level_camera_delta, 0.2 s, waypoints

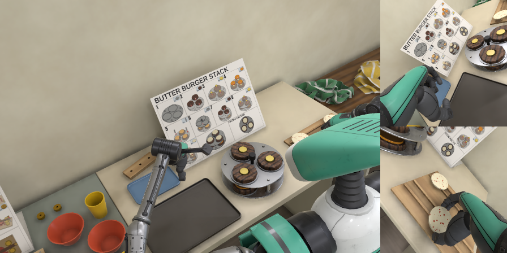R 445 1010 1049, 0 100 0, -79 0 62, 64, tips 15 7 124, 23 86 126, 6 86 125, -10 41 61, -22 40 55. L -112 843 796, 0 100 1, -5 1 -100, 23, tips 17 -21 106, 16 -73 108, 6 -44 74, -10 -40 66, -21 -40 59. Base. Camera 1038, -7 64 76, 99 11 0

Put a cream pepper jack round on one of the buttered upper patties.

R501499500500501500485t500505500i500498500m500498500r500500501l500500500 L498501499500501501501t500500500i500500499m500500500r500500500l500500499 B500501500
